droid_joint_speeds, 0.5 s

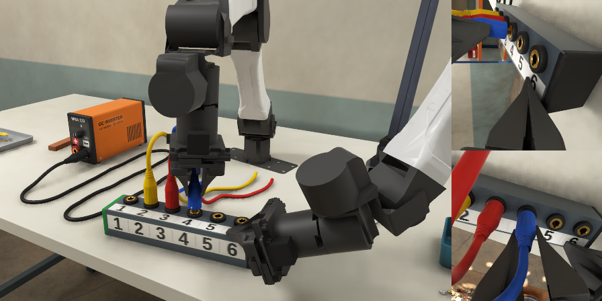R joints 24 33 68 76 91 -21, 422 -159 897, 6 0 -100, -71 70 -4, 21. L joints 31 34 113 -29 52 71, 428 -76 856, 30 -88 -37, -10 35 -93, 0. Camera 850 261 1179, -72 -60 -34, -64 77 0

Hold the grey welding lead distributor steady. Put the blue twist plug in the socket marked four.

[0.00, 0.12, -0.15, 0.11, -0.01, -0.03, 0.86, 0.00, 0.00, 0.00, 0.00, 0.00, 0.00, 1.00]
